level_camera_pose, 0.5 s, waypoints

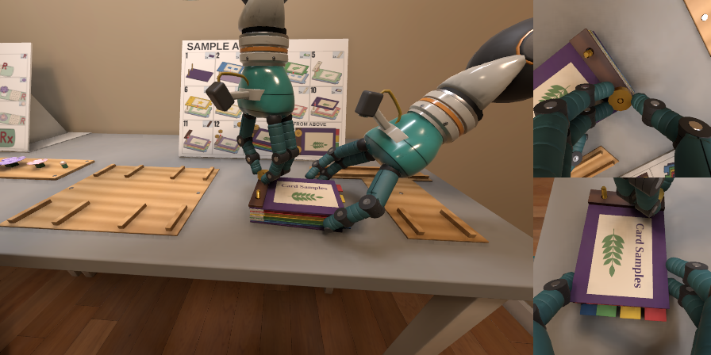R 89 161 224, -68 73 7, 3 -6 100, 86, tips 0 -53 145, 12 51 146, -12 50 146. L -5 137 265, -1 100 0, -71 0 70, 17, tips 0 18 146, 12 -16 147, -12 -16 146. Base. Head -3 30. Camera 188, 0 50 87, 100 0 0
R522540306432573507503494600086t500500500i500500500m500500500 L499534316499600500429500570017t500500500i500500500m500500500 B500500500 E500500

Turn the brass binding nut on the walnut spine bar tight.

R522540306432573507503494600072t500506500i500495500m500494500 L499534316499600500419500558026t500505500i500496500m500495500
